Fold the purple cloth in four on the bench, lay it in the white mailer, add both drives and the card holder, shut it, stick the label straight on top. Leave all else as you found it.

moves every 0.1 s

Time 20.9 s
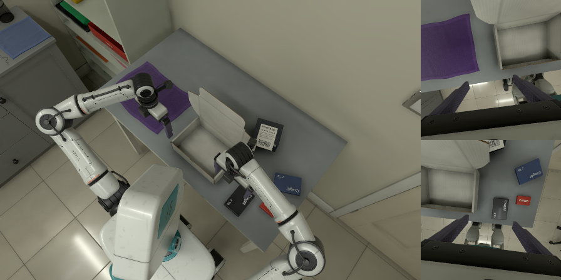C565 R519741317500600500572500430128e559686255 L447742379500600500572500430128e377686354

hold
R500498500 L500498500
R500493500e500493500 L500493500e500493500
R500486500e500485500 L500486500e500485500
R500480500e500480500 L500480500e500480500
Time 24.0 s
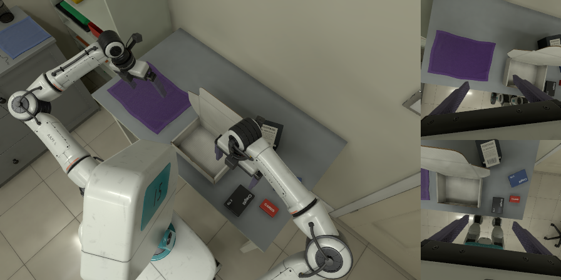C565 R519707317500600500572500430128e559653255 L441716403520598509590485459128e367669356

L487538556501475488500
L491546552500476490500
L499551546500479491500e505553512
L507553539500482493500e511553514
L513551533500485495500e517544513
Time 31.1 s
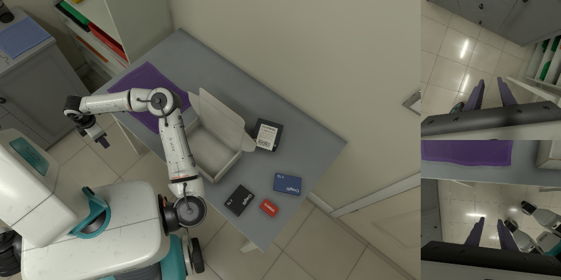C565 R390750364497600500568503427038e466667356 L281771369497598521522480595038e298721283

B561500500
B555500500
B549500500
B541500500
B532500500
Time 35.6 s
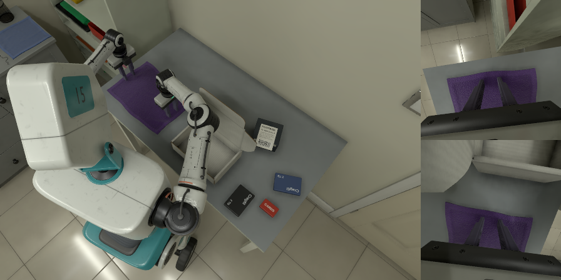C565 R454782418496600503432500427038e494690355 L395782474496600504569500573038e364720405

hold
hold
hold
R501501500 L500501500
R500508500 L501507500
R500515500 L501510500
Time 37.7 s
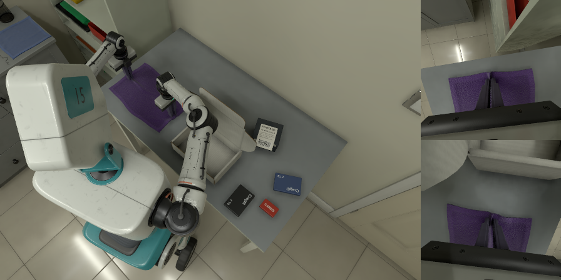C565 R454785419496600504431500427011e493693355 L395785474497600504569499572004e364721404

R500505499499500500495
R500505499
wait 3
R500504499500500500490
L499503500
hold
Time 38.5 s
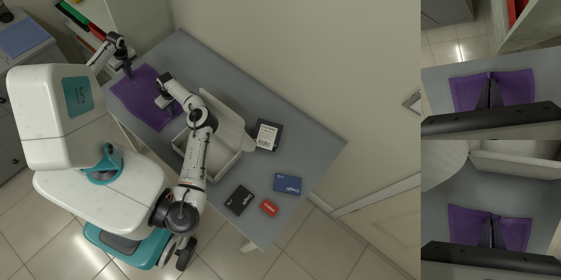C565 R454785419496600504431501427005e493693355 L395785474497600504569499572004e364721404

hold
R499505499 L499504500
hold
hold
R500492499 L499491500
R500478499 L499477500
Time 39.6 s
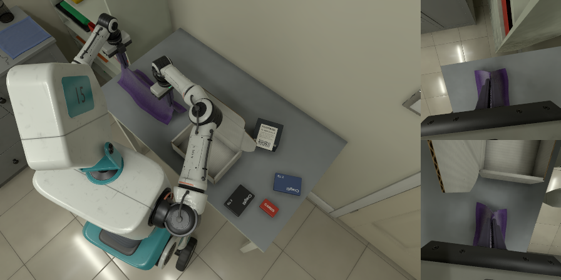C565 R454760418496600504431501427004e496678353 L395759474496600504569500572004e363712407

R500463499 L499464500
R497481497 L498482497
R495500495 L495501494
R492517491 L491517492
R489527488 L488527489e478518493
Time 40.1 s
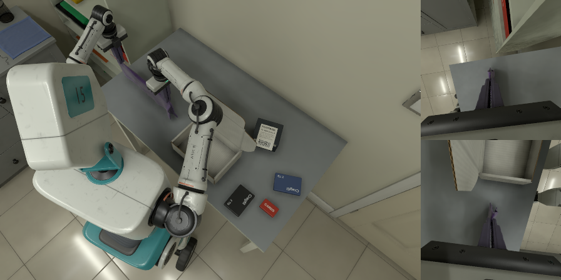C565 R452752417496600504431500427004e496674352 L393752472496600504569500572004e361711407

R485530484 L484530484
R481530479 L481530479
R479529477e496504502 L479529477
R478529477e493503502 L478528477
R478528477 L478528477
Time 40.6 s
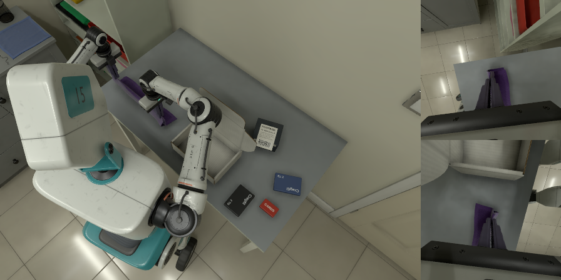C565 R441769405497600504431501428004e494677353 L382769461496600504569499572004e343722399

R479527477 L479528478
R482524480 L482525481
R485521484 L485521484
R490518489 L489517489
R494514493500500500532e498511502 L494514493499500500532
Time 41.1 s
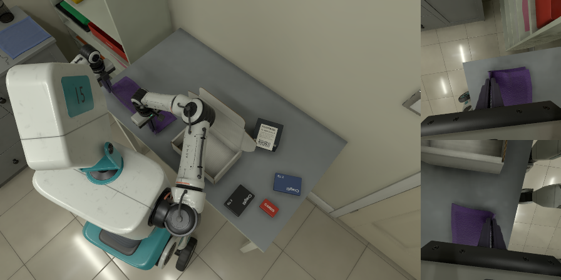C565 R432782395497600504431501427004e490681355 L373782451496600504569499572004e330726389

R497507497 L497508497
R499503499
hold
hold
hold
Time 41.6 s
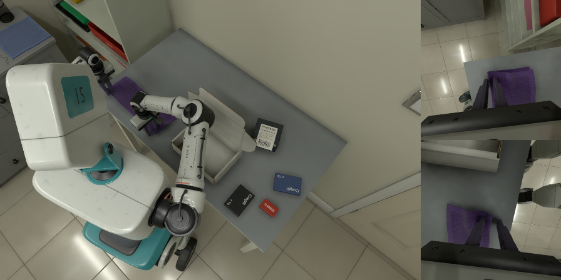C565 R431784394496600504431500428036e490683355 L372783450497600503569500572014e330727389

hold
hold
hold
hold
R501489501 L500490500
R502478501500499500514 L501480500500501500534
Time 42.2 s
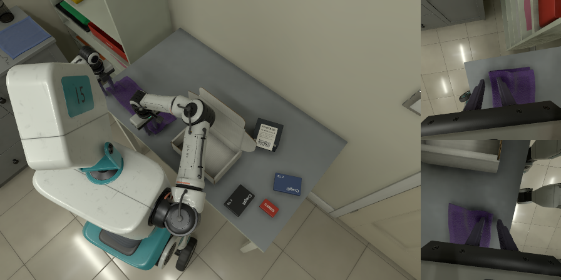C565 R431781395497600504431501427036e490682355 L372781450496600503569500572036e330726389

R506474498500495500500 L504478499500505500500
R511475494499490500500 L509483497499510500500
R516480492499486499500 L513490495499514500500
R518484490500483499500 L515496493499517500500
R519487489500482499500 L515499493498518500500
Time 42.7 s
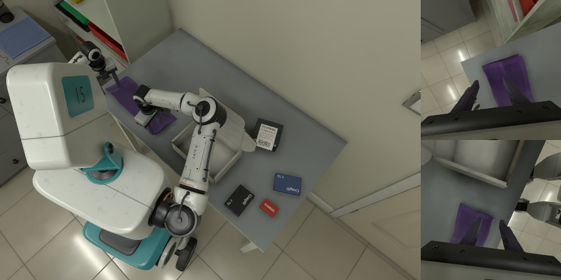C565 R438769390497600503451501413050e499675352 L378775448497600503584501554070e331724391

R520488489499482499500 L515500493498518500500
R520489489499483499500 L515500493499518500500
R520489489500483499500 L516501493499518500500
R520490489500482499500 L516500493499518500500
R521491488499482499500 L515501492499518500500
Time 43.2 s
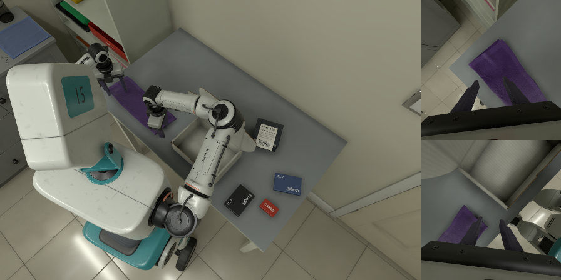C565 R448764385497600503479502402050e511671346 L386774444497600501597502525070e335725393

R521491488499483499500 L515501492499518499500
R521491488499483499500 L516500493499518499500e503494505
R521491488500482499500 L516501493499518500500e502490506
R521492489500482499500 L515501492499518500500
R522493488499483499500 L516501492499518500500
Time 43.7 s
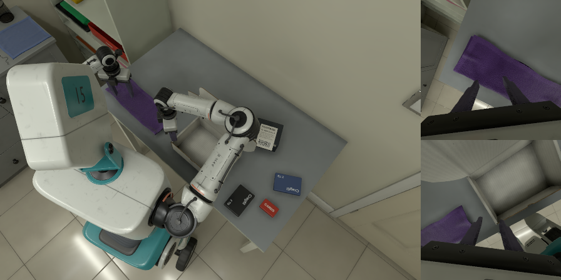C565 R461759378498600502517502401050e522669339 L396775439498600500599502486070e337723395

R522493488499483499500 L516502493500518500500
R522494488500482499500e517496484 L516502493500518499500
R522495488500482499500e517497483 L516502493499518499500
R522496488499483499500e517500484 L515503493499517500500
R522498488499483499500e517502484 L516504494500517500500
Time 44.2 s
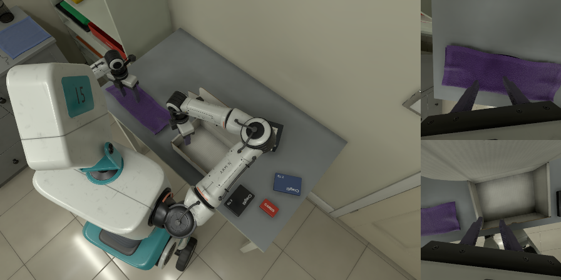C565 R474756371499600501549501413050e532668330 L404776436499600500589501454070e342724397

R521499488499482500500e516502483 L516505494500518499500
R521499488499482500500 L515506494500518499500
R520499489499483499500 L514509494500516499500
R518500490500486499500 L512511496500513500500
R511500494500492499500 L507508498500507500500
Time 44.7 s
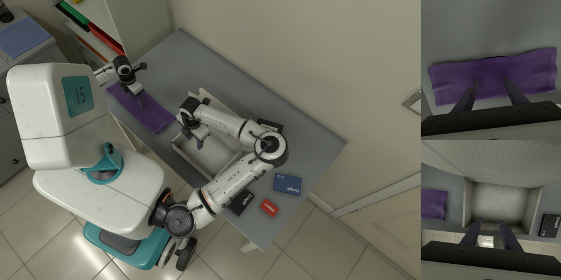C565 R484755365500600500572501431050e541670320 L412781433499600500571500430070e346726398

R504500498
hold
R499500500500500500500 L499501500
L500502500
L499508500
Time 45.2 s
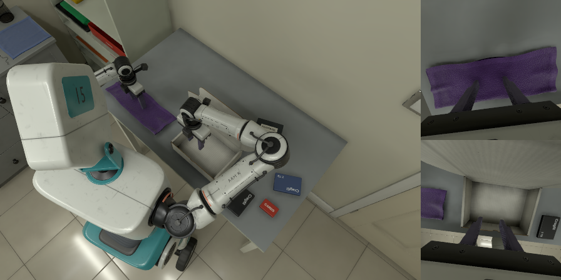C565 R484755365500600500573500432050e542670319 L412782433500600500571500430070e347727398

L499514499
L499512499
L499507500500500500490
L499506500500500500490
L499505500499500500490
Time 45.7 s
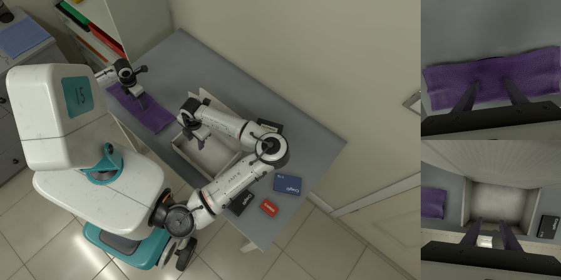C565 R484755365500600500573500432050e541670319 L412784433501600501571500430061e346728397

L499504500
L499504499500500501490
L499504499500500501490
L499504499500500501490
hold
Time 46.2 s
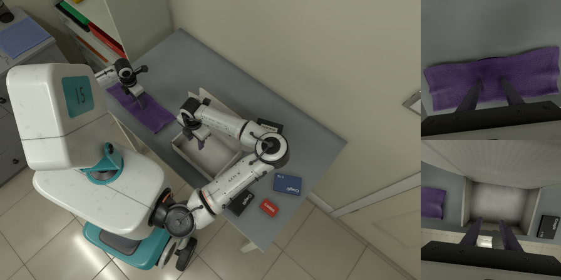C565 R484755365500600500573500432050e541670319 L412784433500600501571500430057e346728397

L499505500499500500490
L499505500499500500490
L499504500500500501490
L499504500500500501490
L499504500500500500490
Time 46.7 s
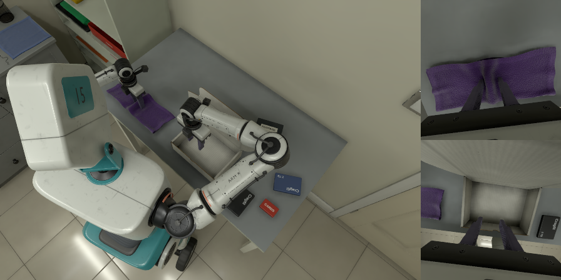C565 R484755365500600500573500432050e541670319 L412784433500600500571500430041e346728397

L499505500500500500490
L499505500500500500490
L499504499499500501490
L499504499499500501490
L499504499500500500490
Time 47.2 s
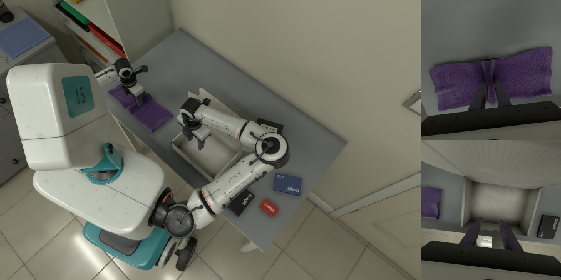C565 R484755365500600500573500432050e541670319 L412784433500600500571500430023e346728397

L499504499500500500490
L499504500500500501490
L499504500499500501493
L499504500499500500493
L500504499500500500495
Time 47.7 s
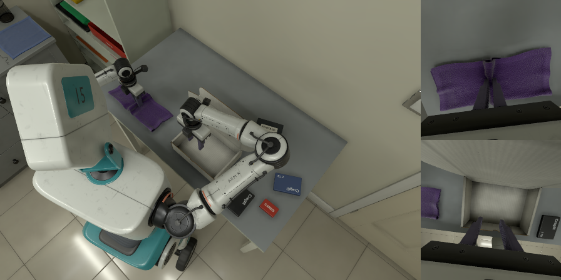C565 R484755365500600500573500432050e541670319 L412784433500600500571500430010e346728397

L500504499500500500495
L500504499500500500495
hold
hold
L500492499
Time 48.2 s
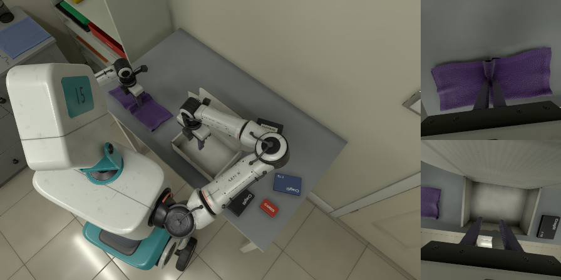C565 R484755365500600500573500432050e541670319 L412784433500600501572500430009e346728397

L500478499
L500464500e501482509
L500454500e500469513
L500450500e498461513
L500449500e499458512
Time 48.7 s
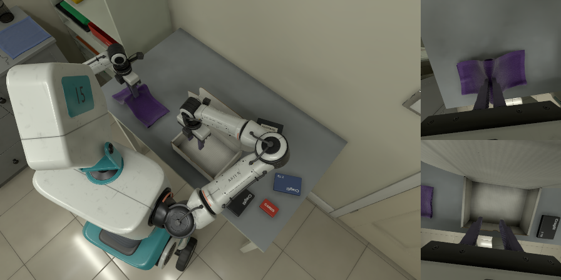C565 R484755365500600500573500432050e541670319 L412762433500600501571500430009e345715402

L500453499e500462509
L500457500e500465506
L500461500e503468505
L500467500e502472503
L502489498e500482501
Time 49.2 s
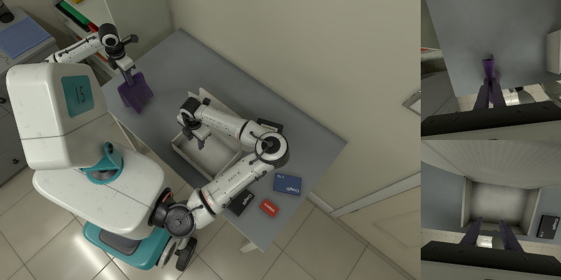C565 R484755365500600500573500432050e541670319 L412741432500600500572500430009e345697405

L505513495e499495500
L510526490e501507500
L515529486500500500500
L519529481
L522529478
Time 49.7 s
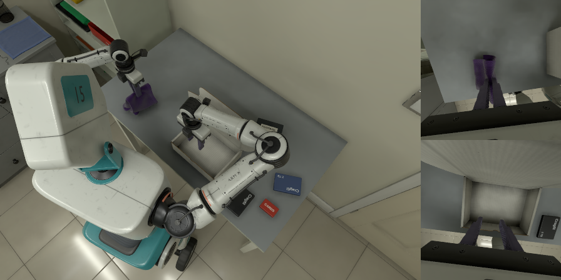C565 R484755365500600500573500432050e541669319 L419755425500600500571500430009e347699405

L524528478
L524528477
L524528477
L523527477
L522527478
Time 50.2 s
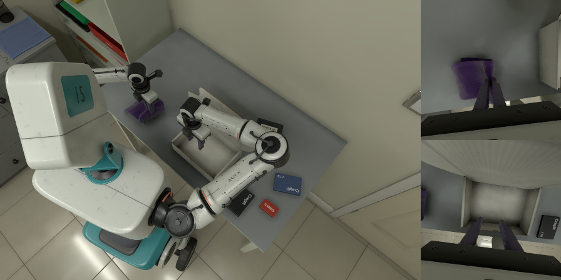C565 R484755365500600500573500432050e541670319 L432770412500600500572500430009e357707407

L521525480
L517520484e515508501
L512516488
L509512492
L507511494500500500540
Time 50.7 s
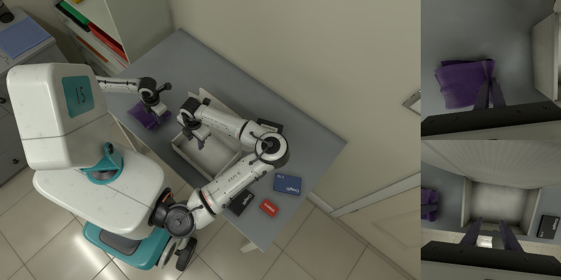C565 R484755365500600500573500432050e541670319 L440780405500600500571500430009e364713407

L504506496500500500540
L501502498500500500540
L500501500500500500540
L500501500500500500540
L499500500500500500524
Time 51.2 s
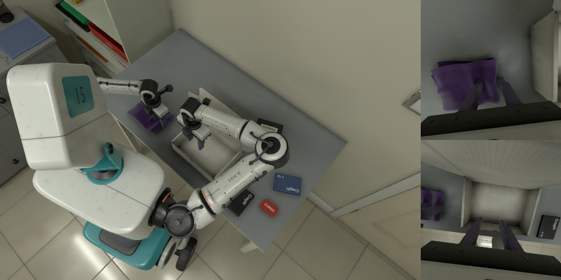C565 R484755365500600500573500432050e541670319 L441781404500600500571500430056e366714407

hold
hold
L500500501
hold
hold
L500489500
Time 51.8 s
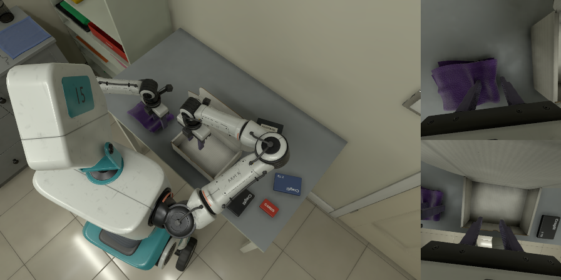C565 R484755365500600500573500432050e541670319 L440781404500600500571500430056e366714407

L499478501
L496474504499496499500
R499500501 L491475508498491498500
R492501507 L486479512498487496500
R483503515500500500496 L483484515497484496500
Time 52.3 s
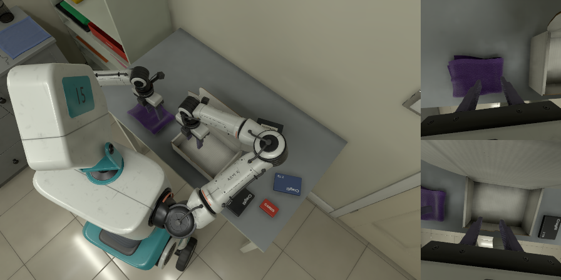C565 R482756367500600500573500432050e540670321 L436768408504600498581496442056e360709407

R475505523 L481487516497483496500
R469506528 L481488516497483496500
R465507531e467503534 L481488516496483496500
R463508533e463504533 L481489518496483497500
R463510534500501500500 L480489518496483497500
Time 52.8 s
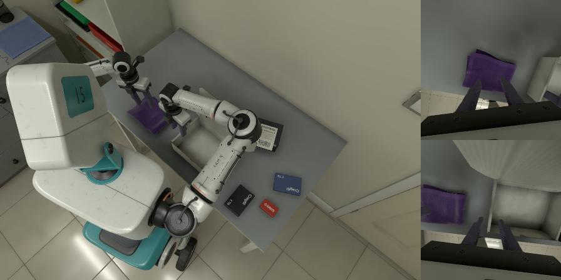C565 R466759381500600500573499432046e524672339 L426762417512599494594487469056e346706404

R464513533 L480490518495483497500
R465518532 L480492518495484497500
R468523530 L480494517495484497500e481494492
R472527527 L481496516495485498500
R476528523 L484497514496487498500
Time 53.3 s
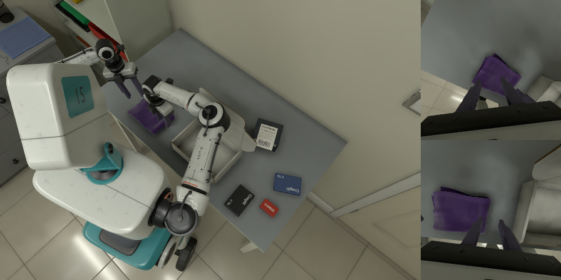C565 R446771399500600499572499431046e503683352 L414757427520597490598480503056e336704400

R483525517 L491499508498492499500
R490520510
R496512505
R500504502501501501500
hold
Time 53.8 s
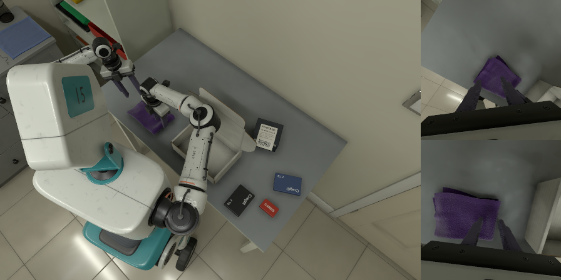C565 R442779403500600500572500430046e495690355 L413757428522597490598479508056e334704399

R500500500501500500500
R500500500
hold
hold
hold
R500506499
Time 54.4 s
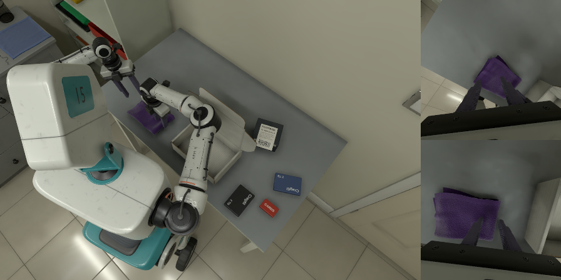C565 R442779403500600500572500431046e496689355 L413757428521597490598479508056e334704399

R502518498500499500500
R502521498500498500500
R501513499
R501509498499500500460
R501507498498500499460
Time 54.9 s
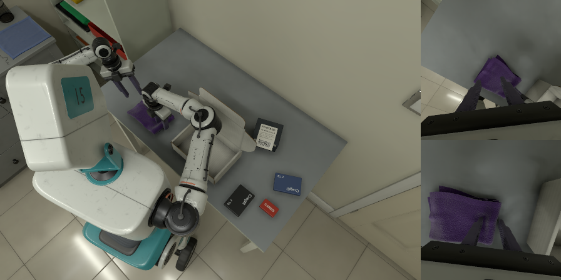C565 R443784403499600501573502432046e496692355 L413757428521597490598479508056e334704399

R501505498498500499460
L500500501
R501505498
R503505497498500498490
R504505497498500498493
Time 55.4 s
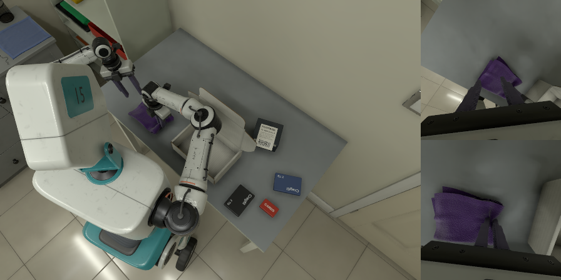C565 R442783403498600501573502432012e496692355 L413757428521597490598479508056e334704399

R504505497499500498494
R503505497499500498494
R503505498499500499493
R503505497498500499494
R503505497498500499494
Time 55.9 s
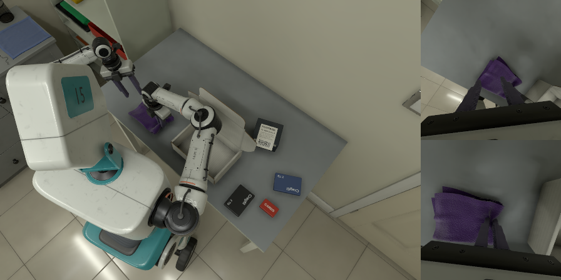C565 R442783403499600501573502432012e496692355 L413757428521597490598479508056e334704399

R503505498498500498494
hold
R503505497499500499500
hold
hold
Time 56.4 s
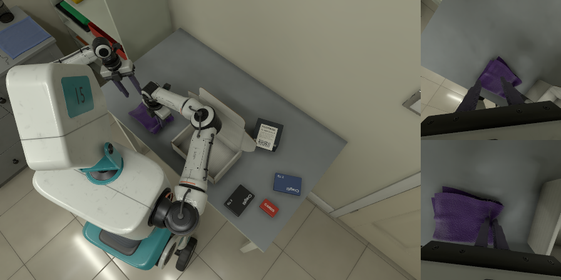C565 R442783403499600501573502432012e496692355 L413757428521597490598479508056e334704399

hold
hold
R504493498499500498500
R505479499
R504464502500500498500
R503453503501500498500
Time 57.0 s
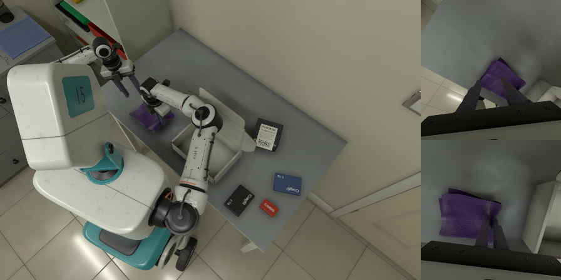C565 R444777403501600501573500432011e497687354 L413757428521597490598479508056e334704399

R503448503502500498500
R504447503502500498500
R507448501502500498500
R511450499502500498500
R515453497502500498500
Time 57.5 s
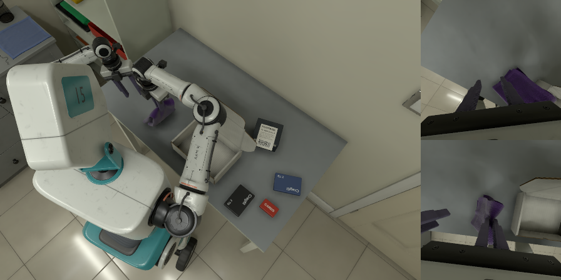C565 R447746404505600506573500432011e500671350 L413757428521597490598479508056e334704399

R518455494502500497500e511472486
R522457492503500497500e514473484
R525460490503500497500e517477483
R527467487502500498500e520481482
R528474484501500498500
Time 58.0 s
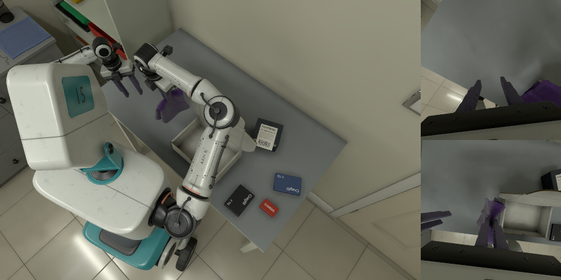C565 R460723399509599511573501432011e509658341 L413757428521597490598479508056e334704399

R528485480
R528494477
R529499476
R528503477
R524510479
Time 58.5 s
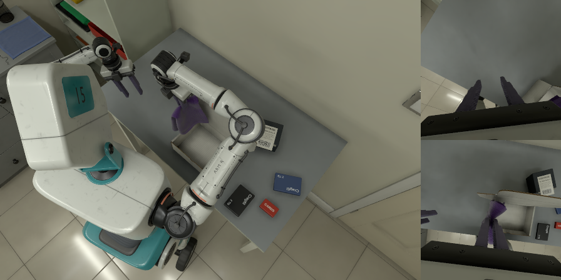C565 R475719387510599512574500432011e525656329 L413757428522597490598479508056e334704399

R519518483498501501500
R511527490498500502500e514511494
R505533496497500502500e508513501
R503535498497500502500e507516504
R504534496498500503500e509517501
